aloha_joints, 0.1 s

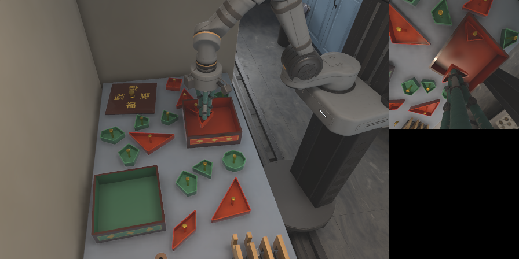R joints 1 11 20 120 -12 47 -4, 518 -65 129, 0 1 -100, -35 -94 -1, 12. Torso joints 743. Base. Camera 792 654 856, -22 -65 -73, -95 31 0
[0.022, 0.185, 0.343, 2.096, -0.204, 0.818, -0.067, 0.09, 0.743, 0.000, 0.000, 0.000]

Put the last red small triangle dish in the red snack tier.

[0.063, 0.156, 0.317, 2.147, -0.197, 0.794, -0.238, 0.07, 0.743, 0.000, 0.000, 0.000]
